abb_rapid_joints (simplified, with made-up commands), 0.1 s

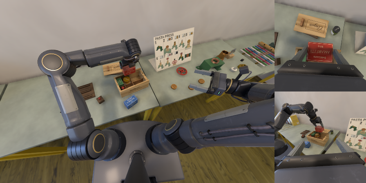R joints 48 -2 -15 115 54 98 49, 311 -332 274, 57 79 -21, 80 -59 -6, 110. L joints 0 53 59 87 96 -87 91, 541 15 177, 45 17 -88, 34 -94 0, 92. Torso joints 492. Base. Camera 39 -7 649, 50 -5 -86, -9 -100 0
T_ROB_R: MoveAbsJ [48.2,-2.1,-15.1,114.7,54.4,97.7,49.4], v10, fine, tool0;
T_ROB_R: g_MoveTo 110.0;
T_ROB_L: MoveAbsJ [0.0,53.0,58.9,87.2,95.9,-86.5,91.5], v10, fine, tool0;
T_ROB_L: g_MoveTo 91.6;
Set_torso [492.1];
Set_base [0.0,0.0,0.0];

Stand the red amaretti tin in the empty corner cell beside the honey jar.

T_ROB_R: MoveAbsJ [48.2,-1.9,-15.2,114.8,54.4,97.6,49.2], v20, fine, tool0;
T_ROB_L: MoveAbsJ [-6.9,57.1,57.2,83.9,94.7,-88.5,95.8], v300, fine, tool0;
T_ROB_L: g_MoveTo 87.7;
Set_torso [493.3];
